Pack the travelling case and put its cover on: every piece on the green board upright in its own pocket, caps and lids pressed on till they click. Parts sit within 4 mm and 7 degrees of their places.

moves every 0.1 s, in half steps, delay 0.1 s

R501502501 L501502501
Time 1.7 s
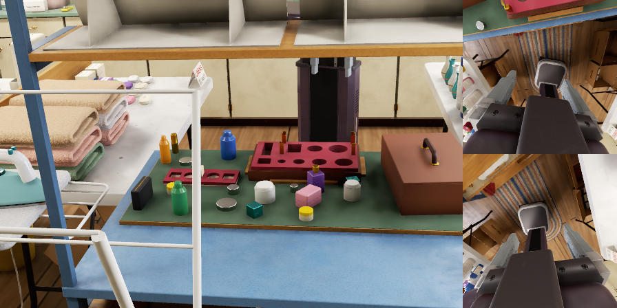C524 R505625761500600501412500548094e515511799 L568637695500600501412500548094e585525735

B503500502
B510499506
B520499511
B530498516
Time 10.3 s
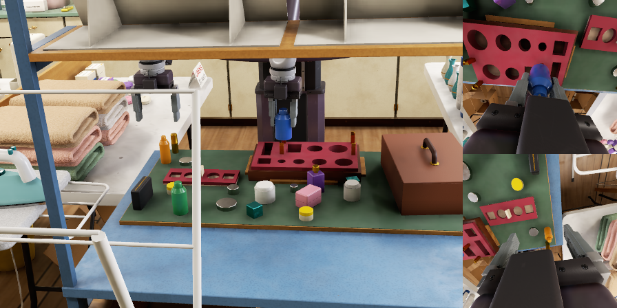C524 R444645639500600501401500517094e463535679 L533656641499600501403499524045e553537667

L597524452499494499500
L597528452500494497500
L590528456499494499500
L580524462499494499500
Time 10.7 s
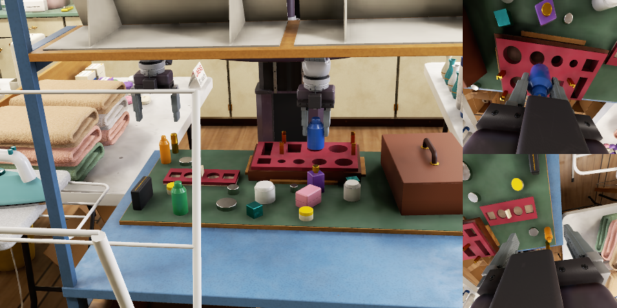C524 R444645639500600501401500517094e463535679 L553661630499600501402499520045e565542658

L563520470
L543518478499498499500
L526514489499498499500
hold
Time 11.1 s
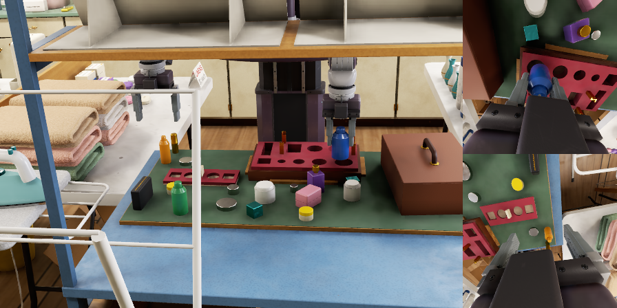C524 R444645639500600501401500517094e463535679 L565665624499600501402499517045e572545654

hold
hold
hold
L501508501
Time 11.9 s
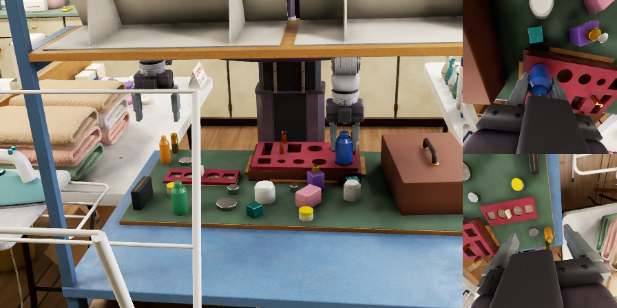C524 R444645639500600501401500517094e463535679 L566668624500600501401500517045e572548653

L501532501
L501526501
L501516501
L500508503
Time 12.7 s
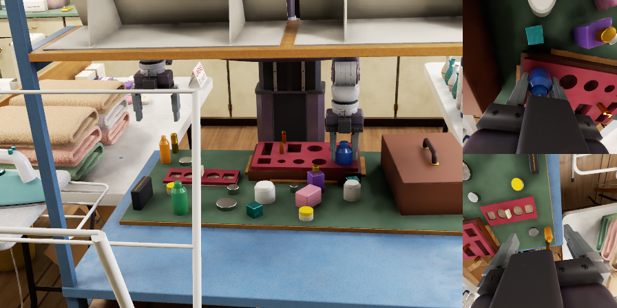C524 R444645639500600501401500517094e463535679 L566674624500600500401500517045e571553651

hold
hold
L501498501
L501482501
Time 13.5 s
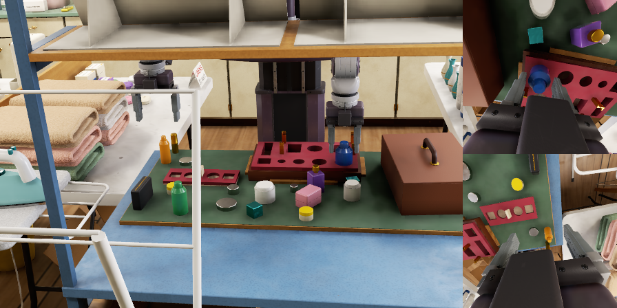C524 R444645639500600501401500517094e463535679 L566665623500600500401500516054e572545655

L499488418501498501500
L500518407501496501500
L500534407500496500500
L501536417
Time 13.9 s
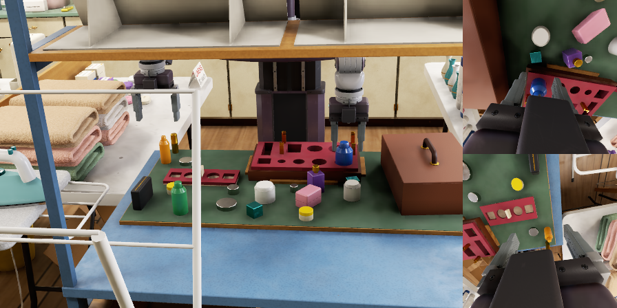C524 R444645639500600501401500517094e463535679 L565663606499600502401499514054e573555648

L500534434497498500500
L501530455497498500500
L501526472
L499516487
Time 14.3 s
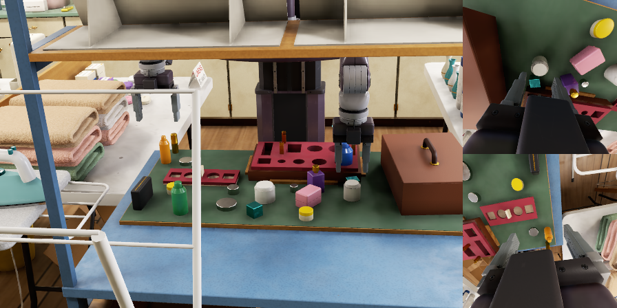C524 R444645639500600501401500517094e463535679 L565670593499600502401499513054e573568643

hold
L500502503
hold
hold
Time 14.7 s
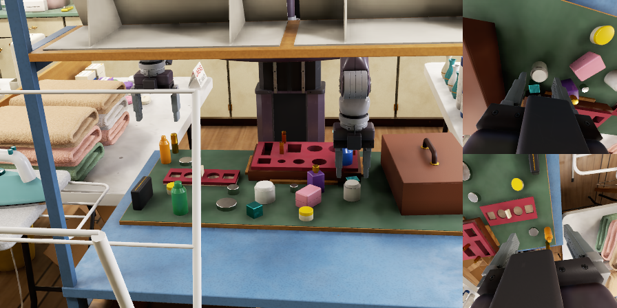C524 R444645639500600501401500517094e463535679 L565671592499600501401499513054e573568643

hold
L501512501
L503524503
L503534503
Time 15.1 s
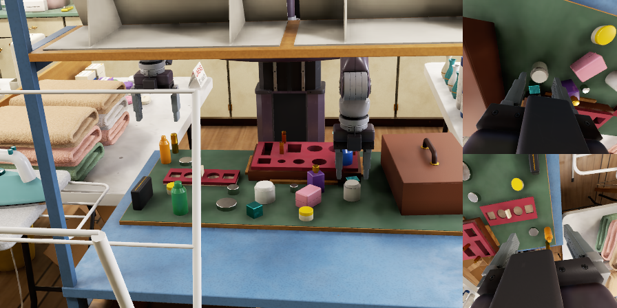C524 R444645639500600501401500517094e463535679 L565674592499600501401499513054e573570642

L500534500
L500528503
L500518503
L501510501
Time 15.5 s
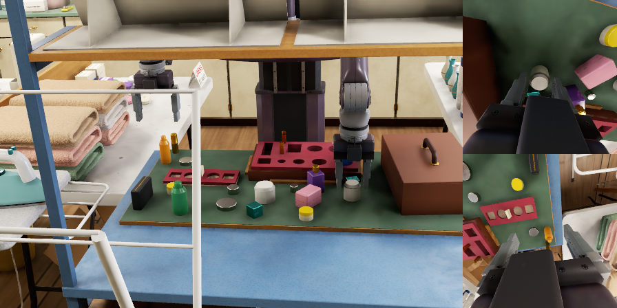C524 R444645639500600501401500517094e463535679 L565679592499600501401499513054e573575642

hold
hold
hold
L500500503500500500479
hold
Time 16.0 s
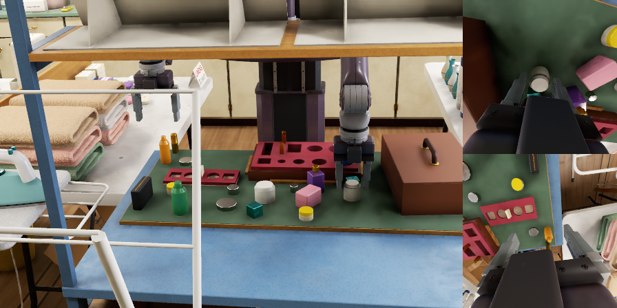C524 R444645639500600501401500517094e463535679 L566680592499600501401499513054e573576642

hold
hold
L500494503
L500482503
L498460507
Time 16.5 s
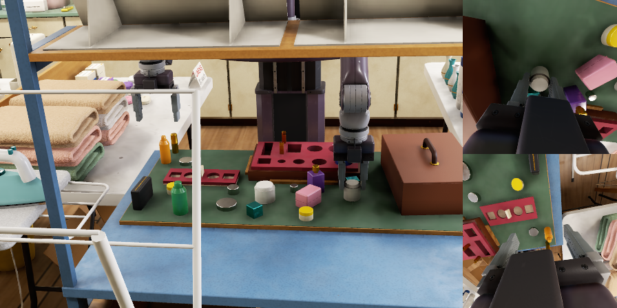C524 R444645639500600501401500517094e463535679 L565679592499600501401499513041e573574642

L497440517500502500500
L491428537500504500500
L484426559500508500500
L481428576501512499500
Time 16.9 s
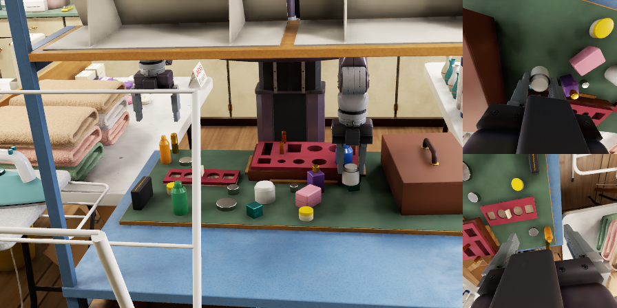C524 R444645639500600501401500517094e463535679 L564666597499600500401499515041e572556647

L480432583501512499500
L477442589503512500500
L475456593503514500500
L475480598503516500500
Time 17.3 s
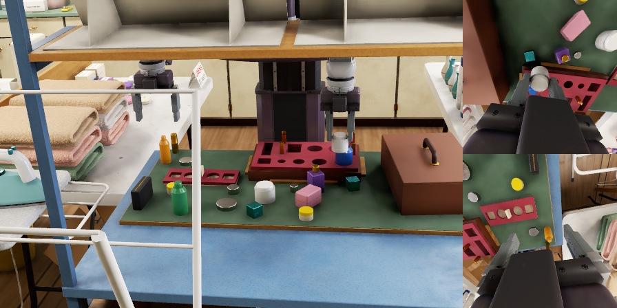C524 R444645639500600501401500517094e463535679 L559652615500600500403500524041e569538659

L473508600503516500500
Re501498501 L474532597503514500500e471488519
L476550594501514501500
L478554584500512500500
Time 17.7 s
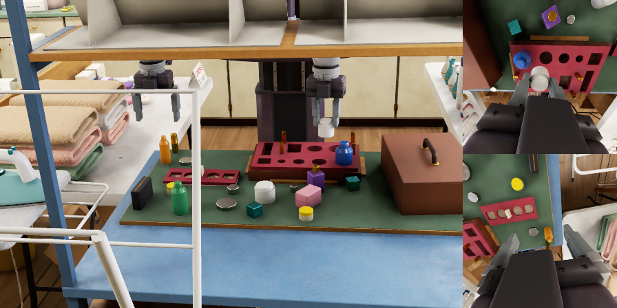C524 R444645639500600501401500517094e463535679 L554655636500600501406500535041e563535664

L483552572500510500500
L487544553501508501500
L494536531
L498524516500502500500
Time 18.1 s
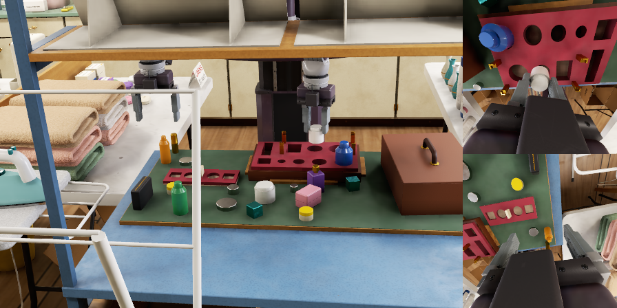C524 R443645639500600501401500517094e463535679 L550665649500600501409500541041e557541664

L500512506
L500504503
hold
hold
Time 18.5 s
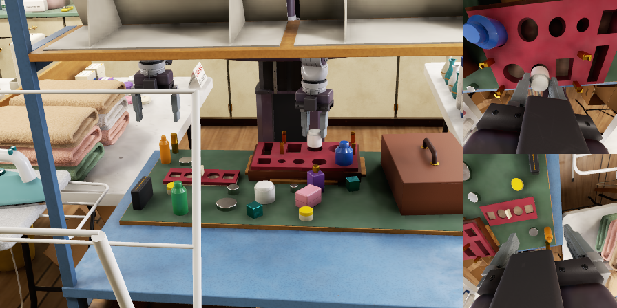C524 R444645639500600501401500517094e463535679 L550667650500600501409500542041e557542663

L501506501
L501512501
L501518501
L500522500
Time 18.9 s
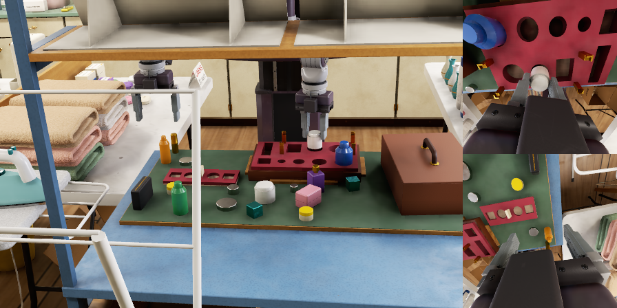C524 R444645639500600501401500517094e463535679 L550669650501600501409500542041e556544662

L500528500
L501530501499502501500
L501526501
L501518501
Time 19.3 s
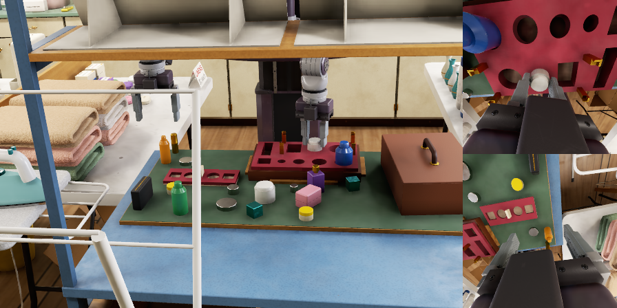C524 R444645639500600501401500517094e463535679 L550675650500600500409500542041e555549660

hold
hold
hold
L501502501500498500510
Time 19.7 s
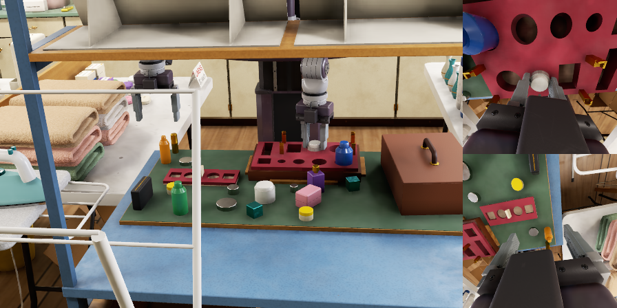C524 R444645639500600501401500517094e463535679 L550676650500600500409500542041e555550660

L500502503500498500509
L500502503500500500500
hold
L500492500
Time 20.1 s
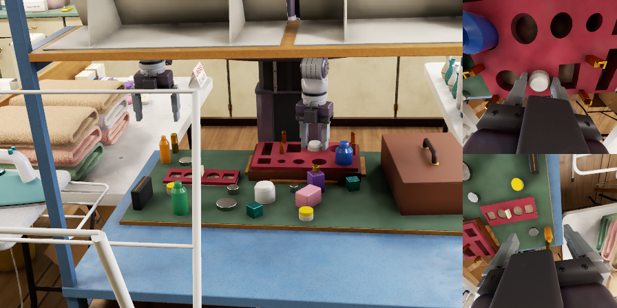C524 R444645639500600501401500517094e463535679 L550676650500600500409500542050e555550660

L500476500
L499462490500502500500
L497452470499506501500
L491456447499508501500
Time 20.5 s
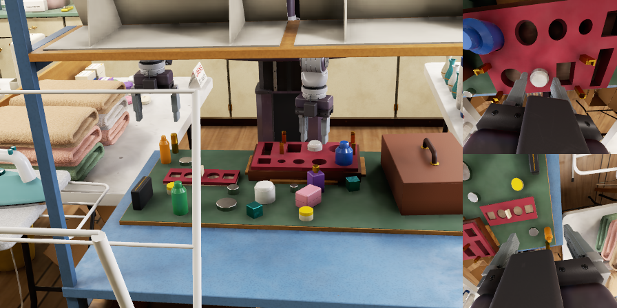C524 R444645639500600501401500517094e463535679 L549668647500600500410500544050e557543662

L486472425497512503500
L484484410497516503500
L483490406497516503500
L484490408497514503500
